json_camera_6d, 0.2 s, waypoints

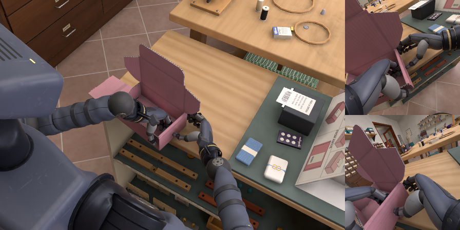R 32 33 1193, -76 -18 62, 51 -76 41, 63, tips 13 7 124, 20 85 126, 4 85 125, -13 85 121, -27 87 109. L -39 70 1174, 12 77 62, -65 54 -54, 47, tips 15 -15 125, 20 -77 125, 4 -78 125, -13 -78 121, -28 -80 109. Base. Camera 1800, 3 -62 -78
{"right": {"position": [0.032, 0.033, 1.193], "rotation": [-0.392, -0.629, -0.671, 0.512, -0.755, 0.409], "gripper": 0.063, "thumb": [0.013, 0.007, 0.124], "index": [0.020, 0.085, 0.126], "middle": [0.004, 0.085, 0.125], "ring": [-0.013, 0.085, 0.121], "little": [-0.027, 0.087, 0.109]}, "left": {"position": [-0.039, 0.070, 1.174], "rotation": [0.753, 0.333, -0.567, -0.646, 0.537, -0.542], "gripper": 0.047, "thumb": [0.015, -0.015, 0.125], "index": [0.020, -0.077, 0.125], "middle": [0.004, -0.078, 0.125], "ring": [-0.013, -0.078, 0.121], "little": [-0.028, -0.080, 0.109]}, "base": [0.000, 0.000, 0.000]}

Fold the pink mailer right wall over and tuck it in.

{"right": {"position": [0.045, 0.031, 1.197], "rotation": [-0.397, -0.599, -0.696, 0.429, -0.791, 0.436], "gripper": 0.047, "thumb": [0.019, 0.014, 0.125], "index": [0.021, 0.079, 0.125], "middle": [0.004, 0.084, 0.125], "ring": [-0.013, 0.085, 0.121], "little": [-0.027, 0.087, 0.109]}, "left": {"position": [-0.009, 0.080, 1.170], "rotation": [0.767, 0.312, -0.561, -0.628, 0.549, -0.552], "gripper": 0.033, "thumb": [0.011, -0.023, 0.123], "index": [0.026, -0.079, 0.126], "middle": [0.004, -0.077, 0.125], "ring": [-0.013, -0.078, 0.121], "little": [-0.028, -0.080, 0.109]}, "base": [0.000, 0.000, 0.001]}
